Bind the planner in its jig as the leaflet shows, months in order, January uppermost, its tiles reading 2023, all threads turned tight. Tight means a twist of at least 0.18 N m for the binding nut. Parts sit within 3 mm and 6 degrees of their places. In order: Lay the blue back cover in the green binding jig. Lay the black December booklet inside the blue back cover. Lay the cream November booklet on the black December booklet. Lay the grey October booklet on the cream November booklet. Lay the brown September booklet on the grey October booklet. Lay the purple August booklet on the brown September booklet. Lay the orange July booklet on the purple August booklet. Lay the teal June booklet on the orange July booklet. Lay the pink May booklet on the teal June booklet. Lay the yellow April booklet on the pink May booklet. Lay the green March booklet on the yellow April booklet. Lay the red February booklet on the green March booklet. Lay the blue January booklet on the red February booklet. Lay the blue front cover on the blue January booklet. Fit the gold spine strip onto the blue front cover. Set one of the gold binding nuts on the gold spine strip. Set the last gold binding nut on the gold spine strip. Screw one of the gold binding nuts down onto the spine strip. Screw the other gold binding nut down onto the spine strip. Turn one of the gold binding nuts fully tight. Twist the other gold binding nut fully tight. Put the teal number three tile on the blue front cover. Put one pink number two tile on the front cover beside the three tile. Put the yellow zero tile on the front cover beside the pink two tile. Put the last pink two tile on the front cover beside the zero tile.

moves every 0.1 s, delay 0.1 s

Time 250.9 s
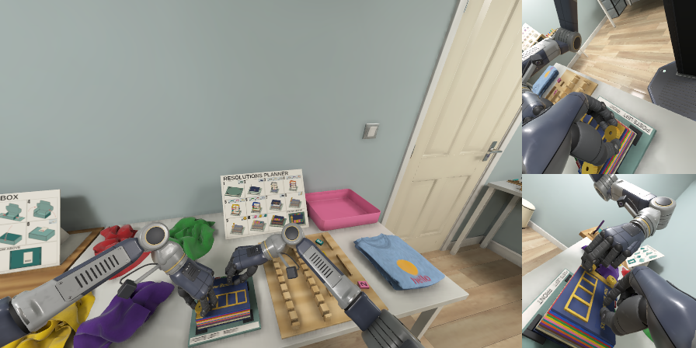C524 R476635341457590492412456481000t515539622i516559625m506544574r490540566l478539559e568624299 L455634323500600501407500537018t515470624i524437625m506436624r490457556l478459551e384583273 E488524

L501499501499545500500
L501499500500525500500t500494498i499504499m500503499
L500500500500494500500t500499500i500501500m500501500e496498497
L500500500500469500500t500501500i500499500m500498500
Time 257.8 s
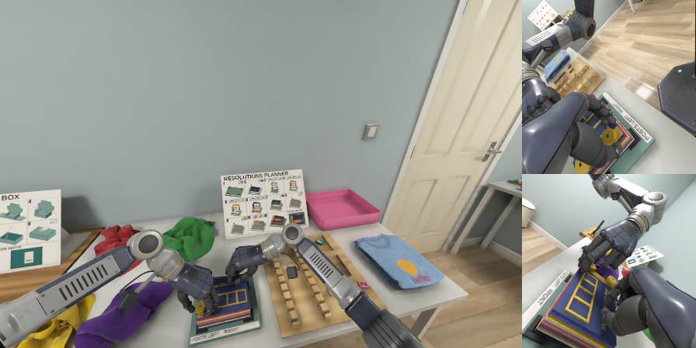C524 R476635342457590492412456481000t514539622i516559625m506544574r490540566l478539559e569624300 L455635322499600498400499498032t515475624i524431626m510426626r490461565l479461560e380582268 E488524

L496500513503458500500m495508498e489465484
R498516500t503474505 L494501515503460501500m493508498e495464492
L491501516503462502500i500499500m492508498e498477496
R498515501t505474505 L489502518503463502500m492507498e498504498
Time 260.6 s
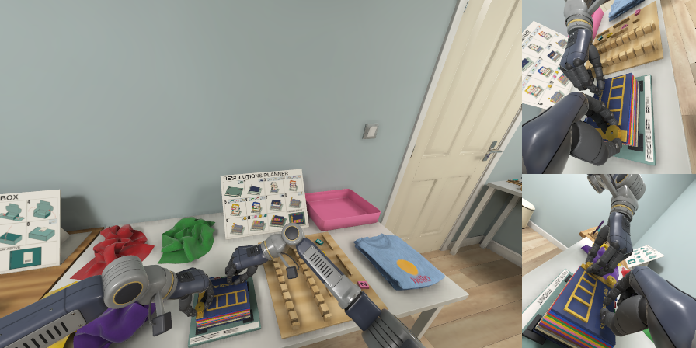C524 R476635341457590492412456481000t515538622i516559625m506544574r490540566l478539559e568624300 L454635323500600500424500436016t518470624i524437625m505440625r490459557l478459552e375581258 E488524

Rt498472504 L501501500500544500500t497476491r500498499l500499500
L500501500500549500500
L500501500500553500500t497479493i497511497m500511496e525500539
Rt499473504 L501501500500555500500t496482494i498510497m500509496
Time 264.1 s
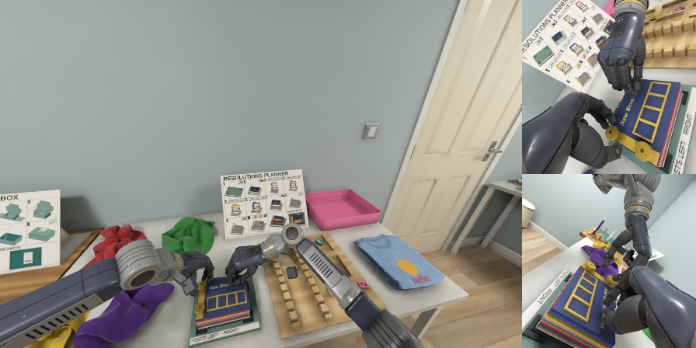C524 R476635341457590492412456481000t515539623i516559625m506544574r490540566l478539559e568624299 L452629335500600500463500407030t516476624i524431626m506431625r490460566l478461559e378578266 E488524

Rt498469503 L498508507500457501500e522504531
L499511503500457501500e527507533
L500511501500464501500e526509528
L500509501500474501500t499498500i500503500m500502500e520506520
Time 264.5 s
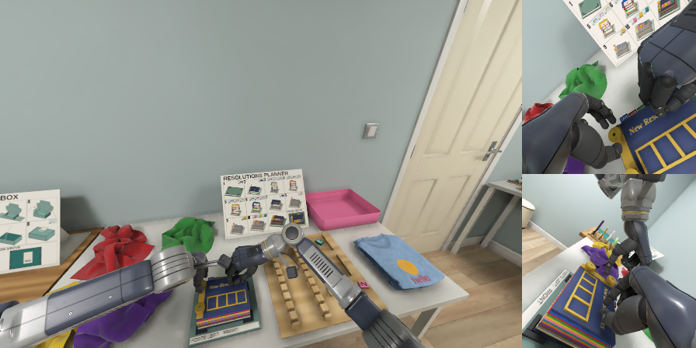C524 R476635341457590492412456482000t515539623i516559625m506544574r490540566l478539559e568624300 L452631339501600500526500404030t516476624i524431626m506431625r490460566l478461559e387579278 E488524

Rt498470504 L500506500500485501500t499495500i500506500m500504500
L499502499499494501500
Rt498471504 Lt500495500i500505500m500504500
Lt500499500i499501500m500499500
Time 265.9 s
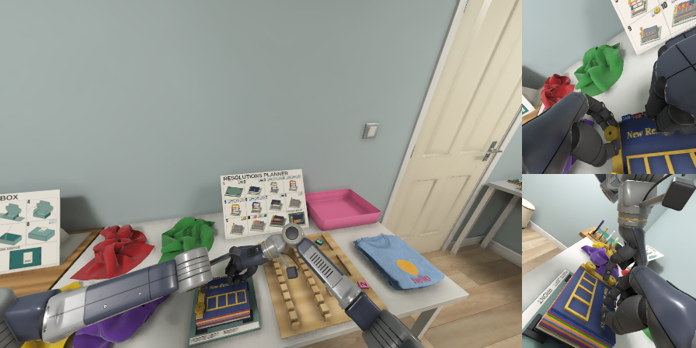C524 R476635341457590492412456481000t515540623i516559625m506544574r490540566l478539559e568624299 L452634339500600500550500413019t515471624i523437625m506436625r491460560l479461554e393581284 E488524

L499500500500528500500m500503499r499499498l500499498
L500500500500540500500t500490498i500505499e473495471
Rt499471504 L500501500500548500500t499488497m500504498e473487468
L500501500500547499500r500498499l500499499e477483471
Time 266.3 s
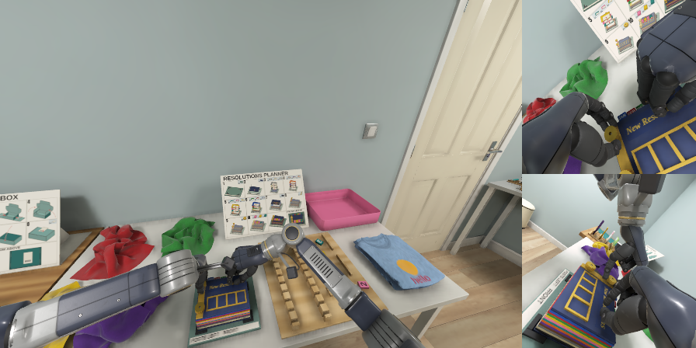C524 R476635341457590492412456481000t515539623i516559625m506544574r490540566l478539559e568624299 L451634339499600500515500401019t516471624i523437625m506437624r490460557l479459552e386580276 E488524

L499500500500542499500
L500500500500539499500i499505498e491482488
L500500501500537499500i499506498r500498499e496484496
L499500501500535499500
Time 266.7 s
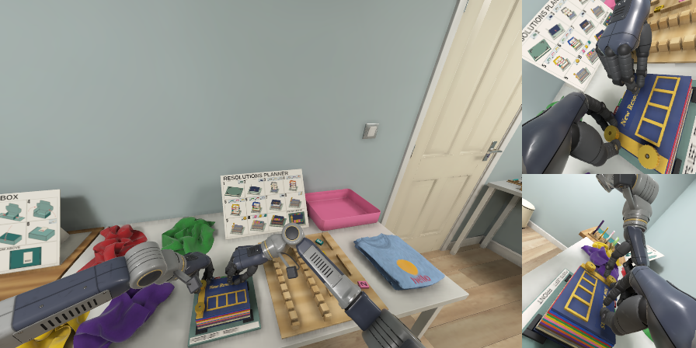C524 R476635341457590492412456482000t515539622i516559625m506544574r490540566l478539559e568624300 L452634339499600499451499413018t515470624i524438625m506436624r490458556l478459551e379572267 E488524

L499500501500534499500
Rt499472504 L500500501500537499500e507524509
L500500501500541499500
L500500501500545500500e519516524
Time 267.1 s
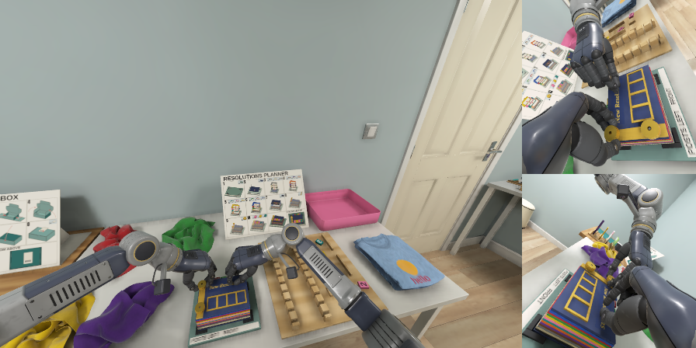C524 R476635341457590492412456482000t515539622i516559625m506544574r490540566l478539559e568624300 L451634339499600500410499457018t515470624i524437625m506437624r490457556l478458551e381580270 E488524

L500500501500550500500
L500500501500553500500e535500540
Rt499473504 L501500501499555500500
L501500501499554500500
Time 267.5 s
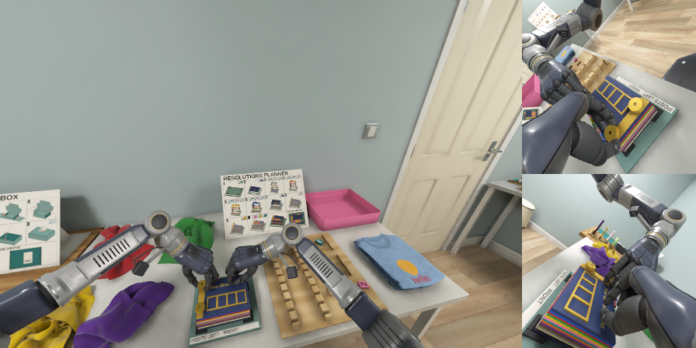C524 R476635341457590492412456481000t515539622i516559625m506544574r490540566l478539559e568624299 L451634339499600501402499521018t515470624i524437625m506436624r490457556l478458551e390582281 E488524

L501500500499547499500e542491531
Rt499473505 L501499500500533500500t500493498i499504499m500504499
L501499500500504500500t500498500i500501500m500501500
Rt499474505 L501500500500475500500t500501500i500499500m500499500
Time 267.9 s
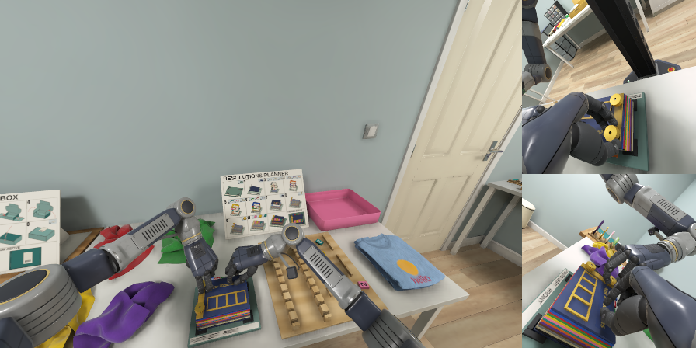C524 R476635341457590492412456481000t516539622i516559625m506544574r490540566l478539559e568624299 L451634339500600500437500577018t515470624i524437625m506436624r490456556l478458551e406579293 E488524

L500500500500457500500t500502500i500498500m500497500e464507474
Rt499473504 L499500499500449500500t500503500i500497500m500496500
L499501499500446500500i500497500e459505461
L500500500500446499500t500502500i500496500m500499500r500501501l500500501
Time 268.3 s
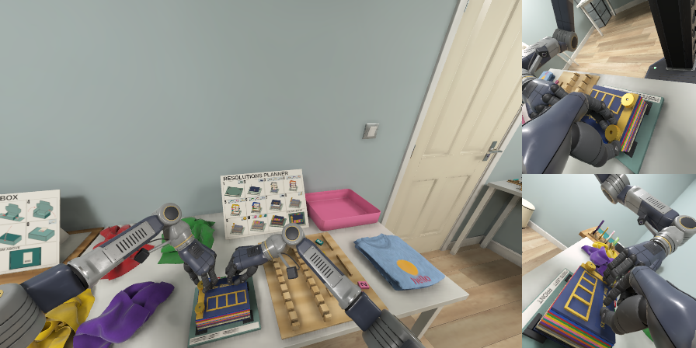C524 R476635341457590492412456481000t516540623i516559625m506544574r490540566l478539559e568624299 L451634339499600500405499532024t515473624i525434626m506434624r490456556l478458551e393582283 E488524

Rt499472504 L500500500500449499500t500502500i499497500m500499500r500502504l500500503e472492467
L501500500501453499500r500501503l500501503e479476475
L500500499501459500500m500499501r500502506l501502506
L500500499500465500500r500501504l500501503e494466492
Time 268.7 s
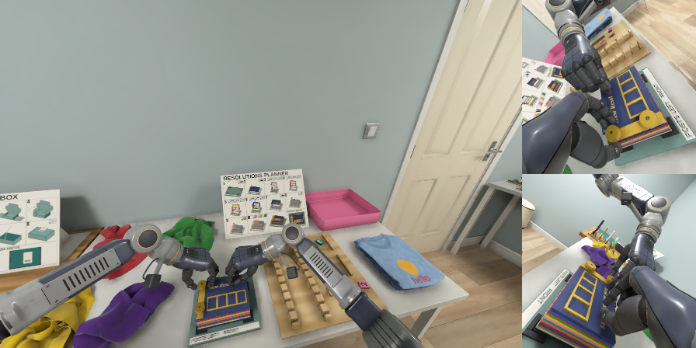C524 R476635341457590492412456482000t516539622i516559625m506544574r490540566l478539559e569624299 L452634339499600500414499449029t515475624i524431626m506432625r490458559l478459554e379573268 E488524

R498514498t499474505 L500500500500468500500r500500504l500500503
L500501499500469500500r500500502l500500502e502480501
L501501499500468499500r500500502e501505502
L501500500500467499500r500500502e501525505
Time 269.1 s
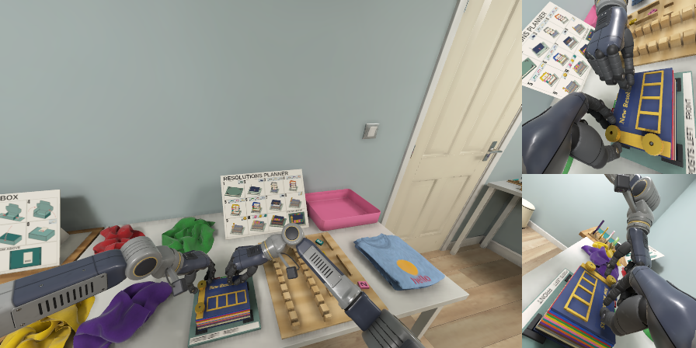C524 R476635341457590492412456482000t516540622i516559625m506544574r490540566l478539559e568624299 L451634339499600500443499418030t515475624i524430626m506431626r490459563l478460557e379564268 E488524

L500500501500466500500r500500502l501500501e507537510
L499500501500458501500e514541518
Rt498474504 L499500501500450501500t500497500i500504500m500504500r500501501l501501501
L500500501501452500500t500496500i500506500m500506500l500501501
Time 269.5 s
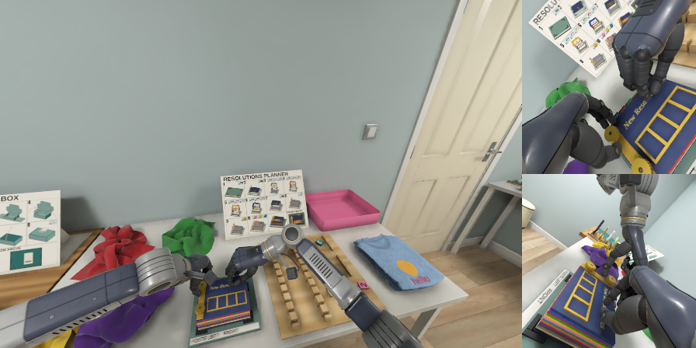C524 R476636342457590492412456481000t516539623i516559625m506544574r490540566l478539559e568624299 L452635339500600499494499400030t515475624i524430626m506431626r490459566l479460559e382579272 E488524

Rt498473504 L500500501501461501500t500496500i500506500
L500501499500477501500t500501500i500502500m500501500
L499501500499491501500t501496499i500501499m500501499r500500499l500500499
Rt498472504 L499501500t501492498i499503499m500504498r500500497l500500498
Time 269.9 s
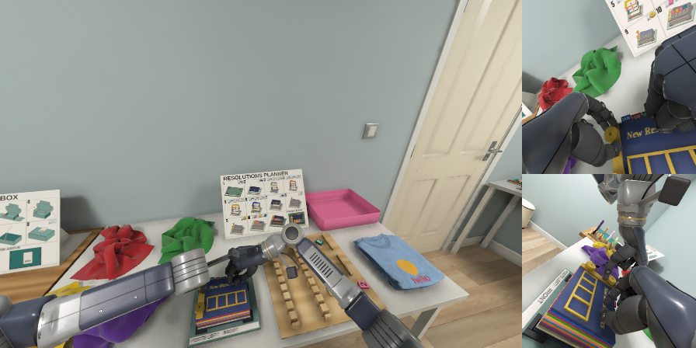C524 R476635341457590492412456482000t516540623i516559625m506544574r490540566l478539559e568624299 L452634339500600501548501413022t515473624i524436626m506435626r490460566l479461560e392583282 E488524

Lt501487497i499505498m500506497l501500497
L499500500500502500500t501489497r500500497
Rt498472504 L499500500500514500500t501489497i499505499m499507498r500500497l501499497e488494490
L499500500499529500500m499506498
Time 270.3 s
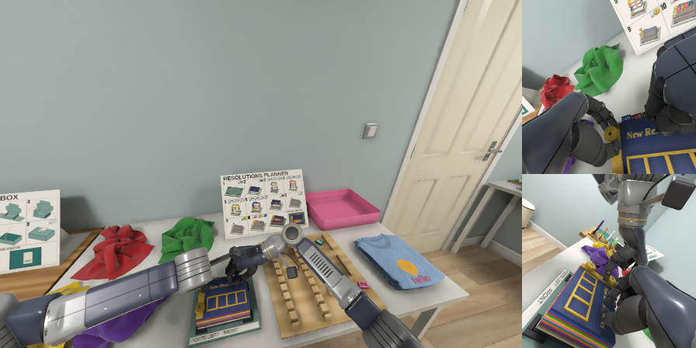C524 R476635341457590492412456481000t516539623i516559625m506544574r490540566l478539559e568624299 L452634339500600500549501413019t515471624i523437625m507436625r490460563l479461557e393583283 E488524

Rt498471504 L499500500499541500500t500489497r500500497l501500498
L499501500500548500500t498489497r500500497l500500498e472488467
L499501500500546499500e478471474
Re498504497 L499500500500539499500r500499497l500500498e487460484
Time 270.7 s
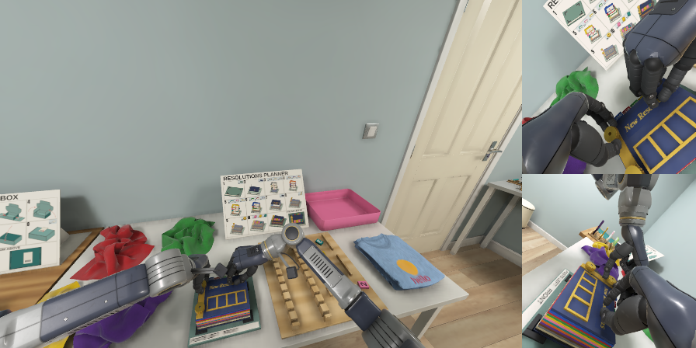C524 R476635341457590492412456481000t515539623i516559625m506544574r490540566l478539559e568624299 L452634339499600500494499400019t517471624i523438625m506437625r491460560l479461554e383580272 E488524

Rt498472504e498504497 L499500500500534499500e494470490
L499500500500533500500t498489497l500499498e497487494
L498500501500533500500
L498500502500533499500t497489497i500505498r499499499
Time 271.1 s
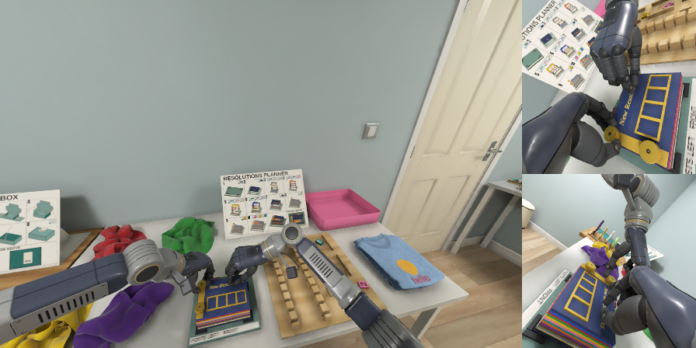C524 R476635341457590492412456481000t515539623i516559625m506544574r490540566l478539559e568624299 L452634338499600499443499418019t516471624i523438625m506437625r491459557l479460552e379568267 E488524

L499500501500534499500
L499500501500539499500r499499499l500499499e509525512
L499500502500543499500
L500500502500547500500e523512529
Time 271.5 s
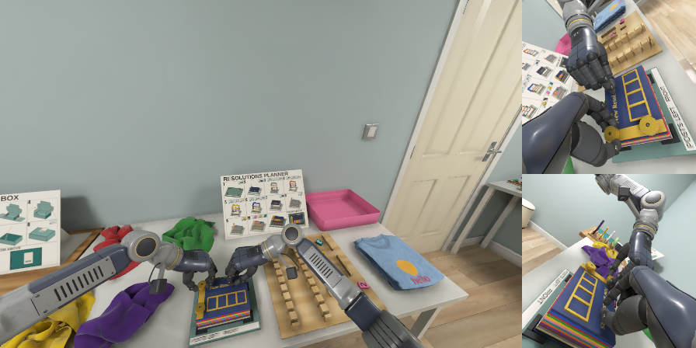C524 R476635341457590492412456481000t515539623i516559625m506544574r490540566l478539559e568624300 L451634339499600500409499459019t516471624i524438625m506436625r490458556l478459551e380578270 E488524

L500500501500552500500
L500500501499555500500e539498540
L501500501499555500500
L501500501499550499500
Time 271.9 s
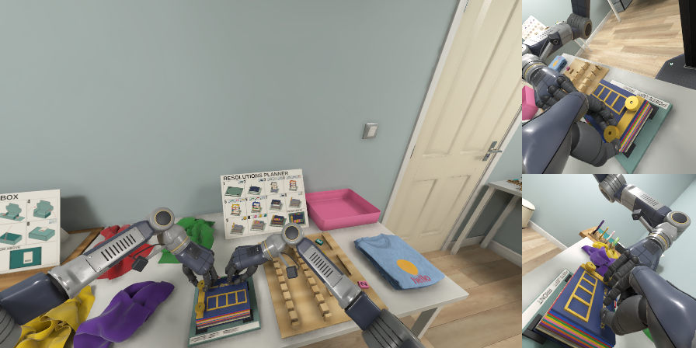C524 R476635341457590492412456481000t515539623i516559625m506544574r490540566l478539559e568624300 L451634339499600500406499533019t516470624i524437625m506436625r490458556l478459551e393580284 E488524

L501500501499542499500t497491498i499505499r500499500e539491526
L501500501500516500500t499496499i499502499m500502499
L501500501500485501500t500501500i500499500m500499500r500501500
L501500500500463500500t500502500i500498500m500498500r500501500
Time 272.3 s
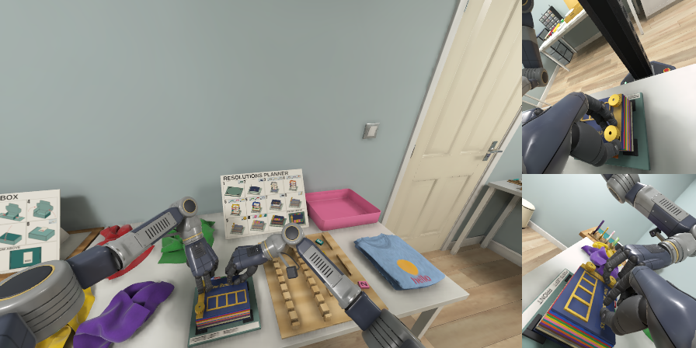C524 R476635341457590492412456482000t515539623i516559625m506544574r490540566l478539559e568624299 L451634339500600500436500577019t515471624i524437625m506436625r490458556l478459551e406578294 E488524

L501500500500451499500t500503500i500497500m500497500e459509468
L500500500500446499500
L500500499500445499500e461501460
L500499499501448499500i500498500m500498500r500500502l500501501
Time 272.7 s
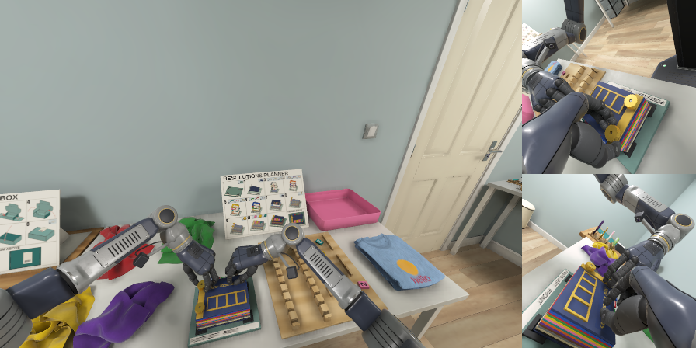C524 R476635341457590492412456481000t515539623i516559625m506544574r490540566l478539559e568624299 L451634339499600500402499520025t515473624i524434625m506433625r490459556l478459551e391581281 E488524

L500499500501451499500t500501500r500499504l501502505e476482471
L501500500500456499500t500502500i500498500r500501505l500501504e485469482
L500500500500463500500l500501503
L500500500500469500500r500503504l500501504
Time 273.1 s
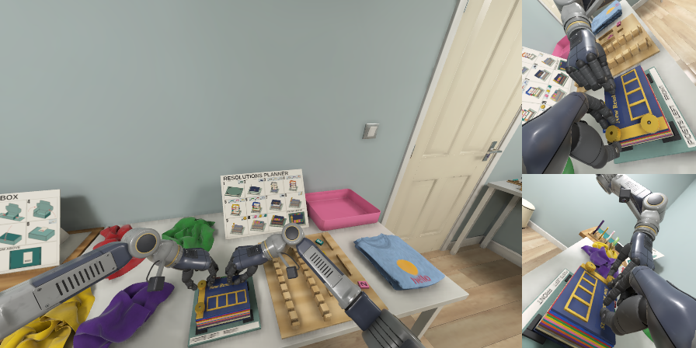C524 R476635341457590492412456482000t515539623i516559625m506544574r490540566l478539559e569624300 L451634339499600500414499448028t515474624i524432625m506431625r490458560l478460554e380573269 E488524

L500500500500470499500r500502503
L500501499500470499500r500501503l501500504e505474503
L501501499500470500500l501500502e504497506
Rt499471504 L501500500500470500500r500499501e502521507
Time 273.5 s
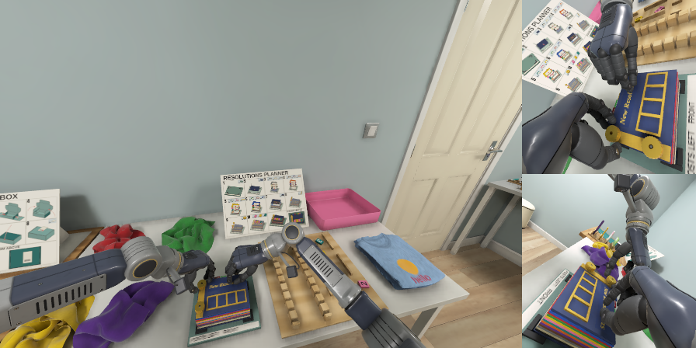C524 R476634341457590492412456481000t515539623i516559625m506544574r490540566l478539559e568624300 L451634339500600500447499415030t515476624i524431625m506431625r490461564l478461558e380560268 E488524

L500500501500468500500r500499501e502536509
Re498502496 L499500501500461500500r500499501e511533518
L500500501501454500500t500499500i500501500m500502500r500499501
L500500500501455501500t500496500i500504500m500505500e528508533
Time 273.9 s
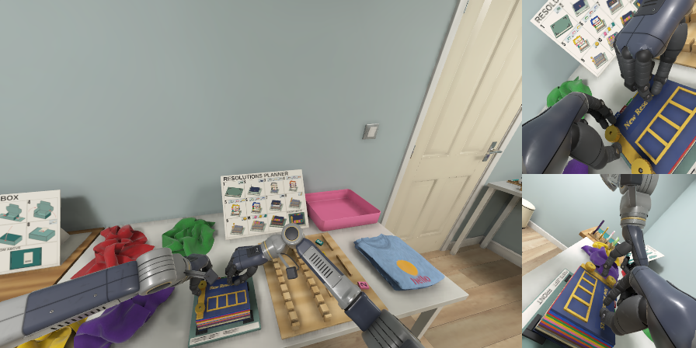C524 R476635341457590492412456481000t516539623i516559625m506544574r490540566l478539559e568624299 L452635339500600499495499400030t515476624i524431625m506431625r490460565l479461559e383572273 E488524

L500500501500461501500
L500500501500475501500i500504500m500505500
L499500500499490501500t500502500i500504500
L499501499499498500500t500497499i499500500m500501499
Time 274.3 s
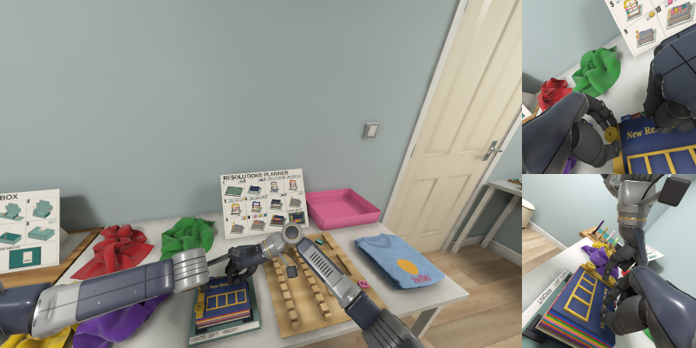C524 R476634341457590492412456482000t516539623i516559625m506544574r490540566l478539559e568623300 L452633339500600501548501413023t515473624i524435625m506436625r490460566l479461559e392575284 E488524

Rt498472504 Lt501492498i499501499m500502498r500500497l500499498
L500501500500501500500t501495499i499499500m500501499l501500497
L500500500500513500500t500496500i500501500m500502500r500500497
L499500500499528500500t500495500i500502500m500503500r500500497l501500498e480495480
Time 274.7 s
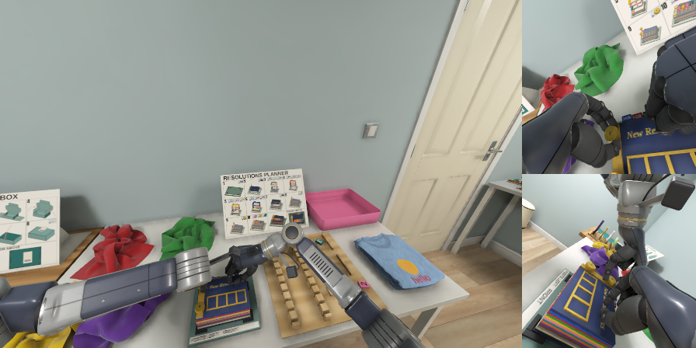C524 R476635341457590492412456481000t515539623i516559625m506544574r490540566l478539559e568624300 L452634339500600500550500413020t515471623i523436625m506436624r490460564l479461558e393575284 E488524

L499500500499540500500t500495499m500503499r500500497l500500498e473491471
L500501500500547500500t500493498m500504498l500500498e473487468
Re498504496 L500501500500546500500t500492497i500503499m500504498r500500497l500500498e479485472
L499501500500540499500t500491497m500505498l500499498
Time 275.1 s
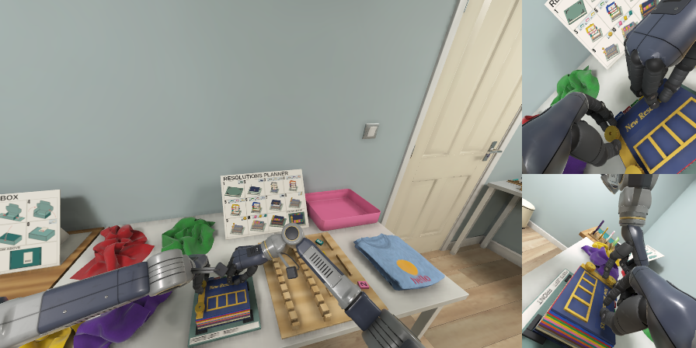C524 R476635341457590492412456481000t515539623i516559625m506544574r490540566l478539559e568624299 L452634339499600499496499400020t516471624i524436625m506437625r490460561l479461555e383572273 E488524

L500500500500535499500t499490498i499504499r500499497l500499498
L500500501500533499500l500499498
L499500501500533499500t499490498m500506498
L499500501500534500500r499499499l500499499e500515500
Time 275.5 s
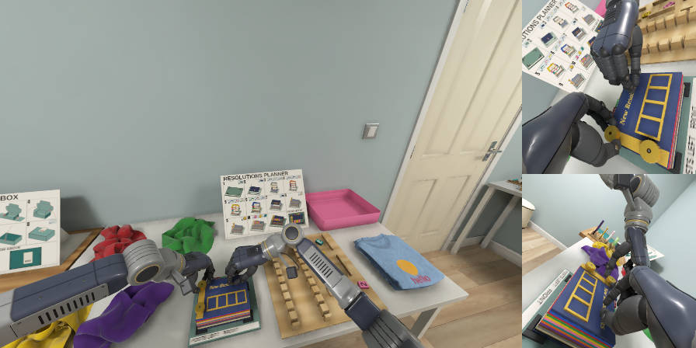C524 R476635341457590492412456481000t515539623i516559625m506544574r490540566l478539559e568624300 L452634339499600499443499418019t516471624i523437625m506437624r490459558l479460552e379570267 E488524

L500500501500535500500
L500501501500539500500e509521512
L500501501500543500500i500505499r500499499l500499499
L500500501500547500500e523512529
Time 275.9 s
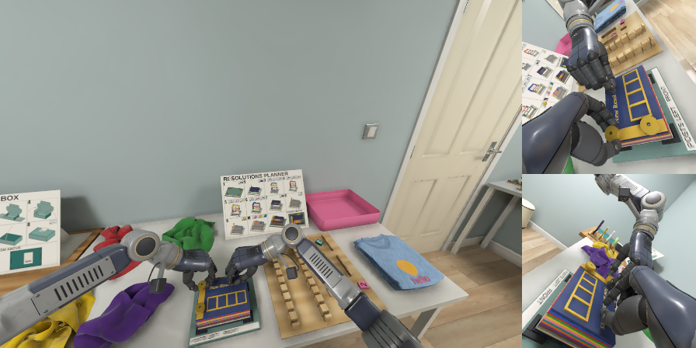C524 R476635342457590492412456481000t515539623i516559625m506544574r490540566l478539559e568624300 L451634339499600500409500459019t516470624i523437625m506437625r490458557l478459551e381578270 E488524

L500500500499552500500
L500501500499555500500e539499540
L500501500499555500500
L501500500500550501500t497490497r500499500e543491533
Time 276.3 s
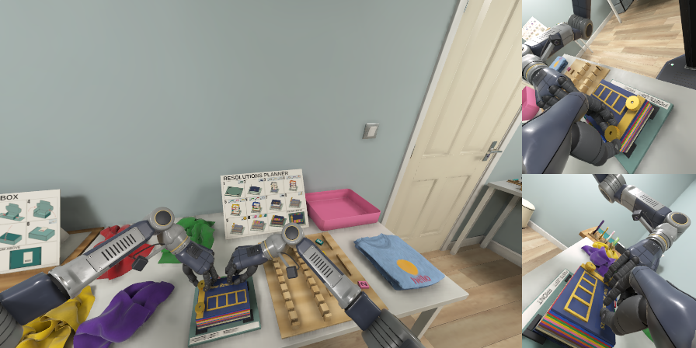C524 R476635341457590492412456481000t515539623i516559625m506544574r490540566l478539559e568624300 L451634339500600500406500533018t516470624i524437625m506437625r490458556l478458551e393581284 E488524

L501500500500541501500t498491497m500505498
L500500500499516501500t499496499i499502499m500502499
L500500500499485501500t500501500i500499500m500499500r500501500
L500501500500463501500t500502500i500498500m500498500r500501500e469506479
